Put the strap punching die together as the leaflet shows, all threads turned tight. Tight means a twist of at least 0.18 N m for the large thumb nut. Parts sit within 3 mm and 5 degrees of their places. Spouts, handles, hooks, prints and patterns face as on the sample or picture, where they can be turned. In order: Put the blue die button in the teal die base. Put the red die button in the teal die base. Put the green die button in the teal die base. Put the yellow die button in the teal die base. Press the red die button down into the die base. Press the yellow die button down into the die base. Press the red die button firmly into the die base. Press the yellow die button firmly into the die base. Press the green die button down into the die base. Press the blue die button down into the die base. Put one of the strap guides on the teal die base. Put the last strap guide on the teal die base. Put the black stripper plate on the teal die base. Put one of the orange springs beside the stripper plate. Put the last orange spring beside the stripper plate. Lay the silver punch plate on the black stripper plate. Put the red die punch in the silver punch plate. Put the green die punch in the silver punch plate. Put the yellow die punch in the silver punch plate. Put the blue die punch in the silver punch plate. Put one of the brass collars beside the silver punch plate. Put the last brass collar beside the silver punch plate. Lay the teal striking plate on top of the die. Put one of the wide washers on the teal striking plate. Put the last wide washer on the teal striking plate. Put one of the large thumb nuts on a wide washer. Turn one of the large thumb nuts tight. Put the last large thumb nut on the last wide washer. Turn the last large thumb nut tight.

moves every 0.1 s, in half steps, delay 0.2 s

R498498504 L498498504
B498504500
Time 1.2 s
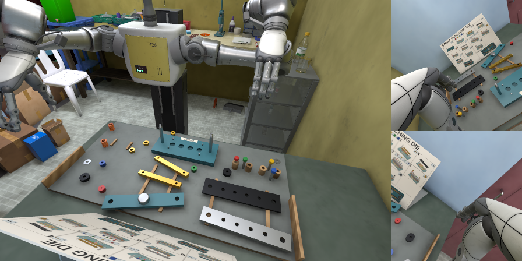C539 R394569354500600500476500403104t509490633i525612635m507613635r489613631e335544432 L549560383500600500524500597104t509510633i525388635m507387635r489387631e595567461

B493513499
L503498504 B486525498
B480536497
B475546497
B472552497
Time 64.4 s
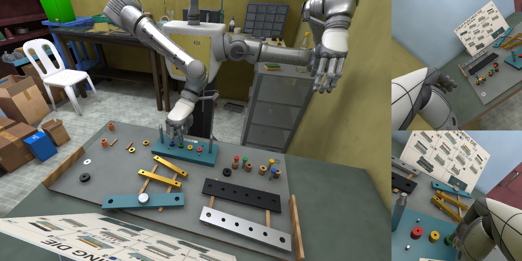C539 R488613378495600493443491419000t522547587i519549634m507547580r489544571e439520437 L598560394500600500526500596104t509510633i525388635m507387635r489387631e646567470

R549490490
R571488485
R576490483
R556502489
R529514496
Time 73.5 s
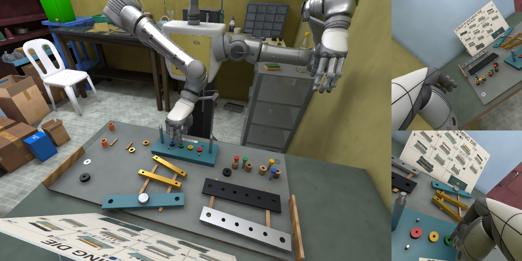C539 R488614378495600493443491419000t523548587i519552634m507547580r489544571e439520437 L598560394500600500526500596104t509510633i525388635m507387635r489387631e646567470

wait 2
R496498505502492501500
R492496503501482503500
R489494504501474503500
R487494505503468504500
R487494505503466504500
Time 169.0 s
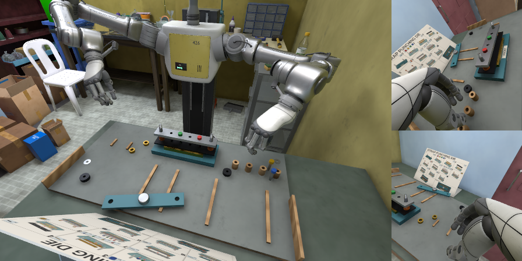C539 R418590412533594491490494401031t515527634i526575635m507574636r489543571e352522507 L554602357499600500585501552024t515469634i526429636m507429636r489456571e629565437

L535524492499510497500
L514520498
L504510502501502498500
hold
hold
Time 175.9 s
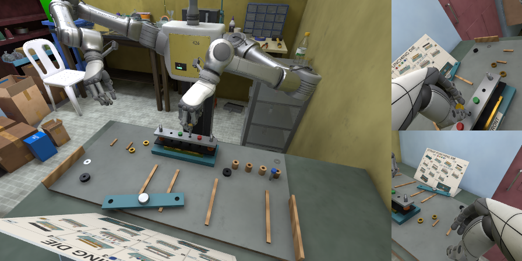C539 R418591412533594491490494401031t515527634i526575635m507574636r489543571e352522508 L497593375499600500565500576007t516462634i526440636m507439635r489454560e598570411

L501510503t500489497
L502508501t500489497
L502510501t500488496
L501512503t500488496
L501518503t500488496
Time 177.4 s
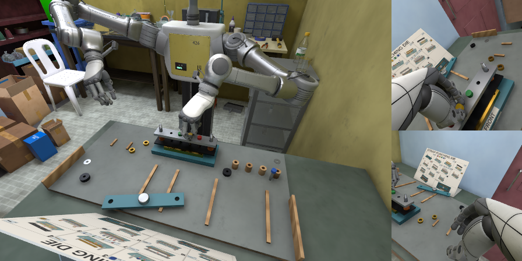C539 R418590412533594491490494401031t515527634i526575635m507574636r489543571e352522508 L497602375499600500565500576007t516462635i526440635m507439635r489454560e599576412

Lt500501500i500499500m500499500
Lt500501500
Lt500501500i500498500m500499500
Li500498500m500499500
Lt499505500i500494500m500494500r500500501
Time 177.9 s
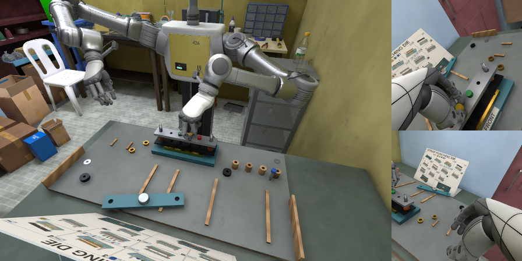C539 R418591412533594491490494401031t515527634i526575635m507574636r489543571e352522508 L497602375499600500565500576010t516464634i526438636m507438635r489454560e599576412

Lt499509500i500490500m500490500r500502505
Lt498510500i500489500m500489500r500503507
Lt499508500i499491500m500494500r500503507
L502500501t500502500i499494500r500501506
Lt500497500r500500504
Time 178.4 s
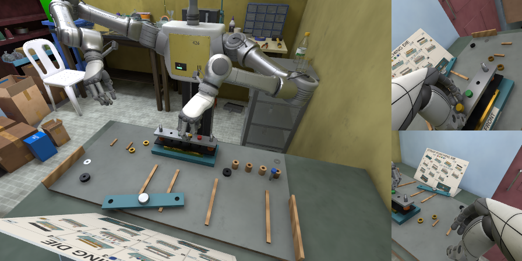C539 R418590412533594491490494401031t515527634i526575635m507574636r489543571e352522508 L497603375499600500565500576027t515472634i526429635m507428635r489456565e599576412

Lt501496500
Li500499500m500500501r500500502
Lt500499500i500496500m500499500
Lt500494499i500501500m500502499r501500500
Lt501492498i500503500m500503499r500500497
Lt501491498i500505500m500504499
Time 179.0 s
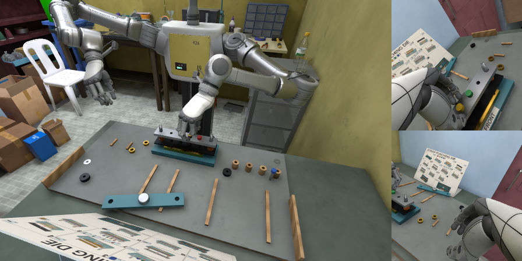C539 R418590412533594491490494401031t515527634i526575635m507574636r489543571e352522508 L497603375499600500565500576029t515471634i525424635m507428635r489457571e599576412

Lt500493498i500504499m500503499r500500497
Lt500495498i500504499m500503499r500500497
L501496503t500496499r500500497
L501488503t499497500i500502500m500502500r500500497
L502474501t499497500r500499497
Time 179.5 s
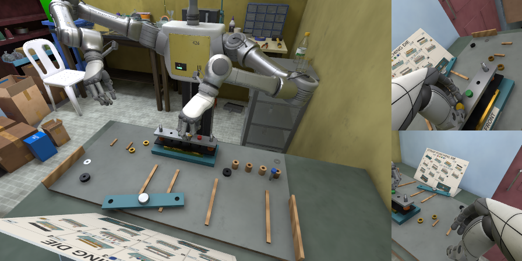C539 R418591412533594491490494401031t515527634i526575635m507574636r489543571e352522508 L497603375499600500565500576015t517462632i525429634m507432633r489457567e599577412

L503458499t499498500i500502500m500502500r500499497
L513446495500496500500t498510502i500499501m500496502r500500506
L532440488500494500500r500501506
L555456477500490500500r500501506
L577484467500486500500r500500503
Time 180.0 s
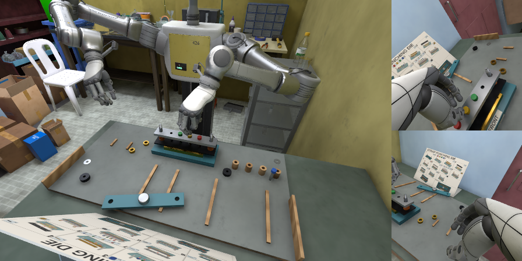C539 R418591412533594491490494401031t515527634i526575635m507574636r489543571e352522508 L498595374499600500564500577011t517460632i525431634m507434634r489456564e599572412

L592510459501482498500
L595522456501482498500e555492539
L595524456498482499500
L595524458498482499500
L595524458498482499500
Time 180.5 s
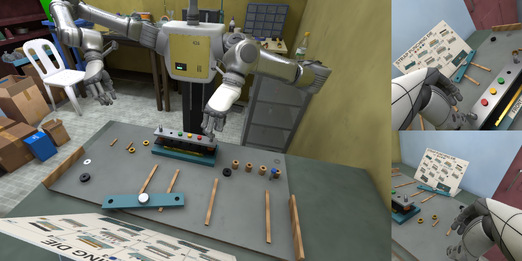C539 R418591412533594491490494401031t515527634i526575635m507574636r489543571e352522508 L519592365500600501553500584023t515469634i525430635m507430635r489457571e611567420

L595526458500482500500
L595524458500482500500
L593524457498482499500
L590524458499482497500
L584522462499482497500
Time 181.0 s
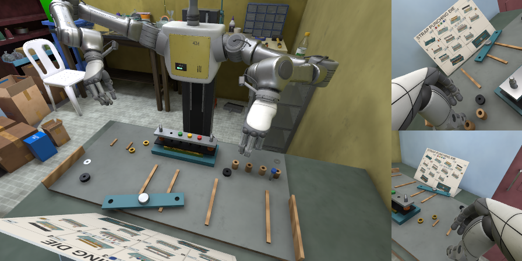C539 R418590412533594491490494401031t515527634i526575635m507574636r489543571e352523508 L544599353499600501539500592023t515469634i525430635m507430635r489457571e623566431

L564522472498486499500
L538526485498492499500
L518522495
L504510500
hold
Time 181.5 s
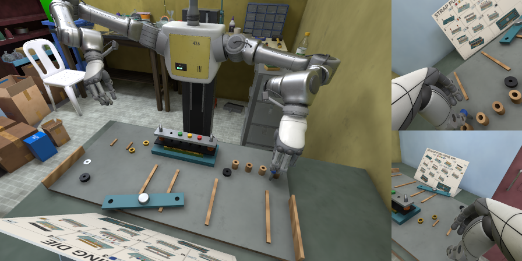C539 R418590412533594491490494401031t515527634i526575635m507574636r489543571e352523508 L563606344500600500526500596023t515469634i525430635m507430635r489457571e628566436

hold
hold
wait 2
L498498504
hold
hold
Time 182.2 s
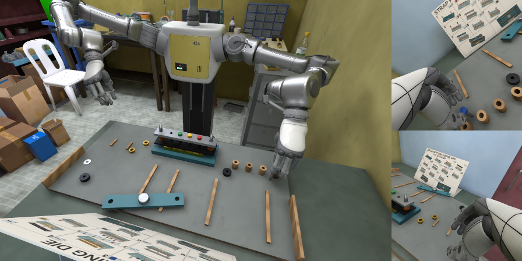C539 R418590412533594491490494401031t515527634i526575635m507574636r489543571e352523508 L564608344501600500526500597023t515469634i525430635m507430635r489457571e628567437

L499496502
hold
L499500502
L499508502
L501516503
L501518503
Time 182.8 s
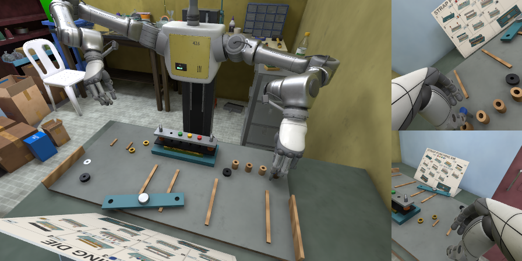C539 R418590412533594491490494401031t515527634i526575635m507574636r489543571e352523508 L563608344501600500526500596023t515469634i525430635m507430635r489457571e628567436

L501516503
L501508503
hold
hold
L499498502t500499500m500502500
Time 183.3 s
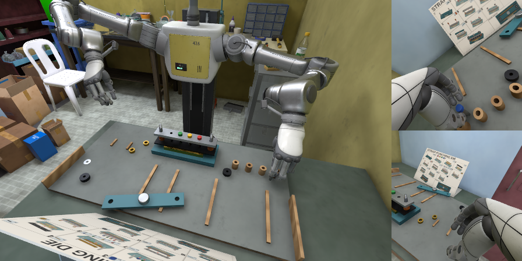C539 R418590412533594491490494401031t515527634i526575635m507574636r489543571e352523508 L564612344500600500526500596023t515469634i525430635m507430635r489457571e628569437

Lt501496500i500504500m500505500
Lm500505500
Lm500505500
Lt500497501i500504501m500505500
Lm500505500
Lt500497500i500505500m500505500
Lt500500499i500507500m500501500
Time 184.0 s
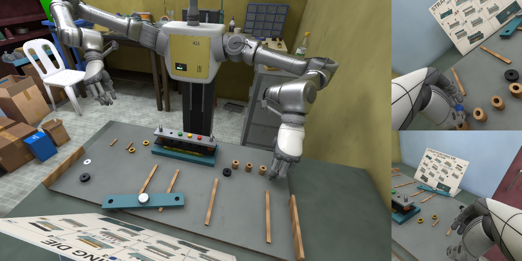C539 R418590412533594491490494401031t515527634i526575635m507574636r489543571e352523508 L564612344500600500526500596014t516465634i525434635m507436635r489457571e628569437

Li500507499
hold
Lt501493499i500501499m500504499
Lt501489498i500501499m500505498r500500497
Lt501492498i500500499m500504498
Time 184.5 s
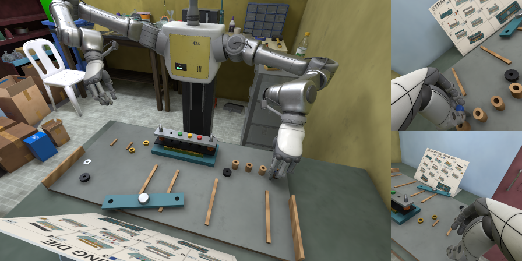C539 R418590412533594491490494401031t515527634i526575635m507574636r489543571e352523508 L564612344501600500526500596010t516466634i526441636m507439636r489457571e628569437

L501496503t501493498i499503499r500500497
L499490502t501492498m499505498r500500497
L498472504t501492498i499504499m499506498r500500497
L493450506t501491498r500500497e496474494
L477430511r500499497
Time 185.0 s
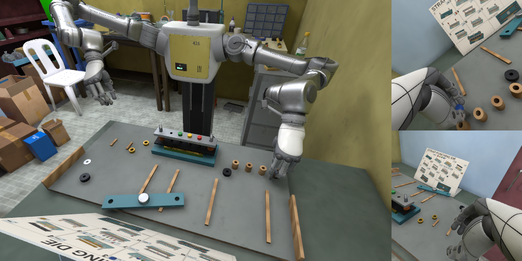C539 R418590412533594491490494401031t515527634i526575635m507574636r489543571e352523508 L564611344500600500526500596008t516463634i526440636m507439636r489457568e628569437

L455424521r500499497
L432440532t501491497i499504498m500506497r500499497
L416458538t501490497
L407472543t501489497i499505498m500507497r500499498
L405480544t501489497
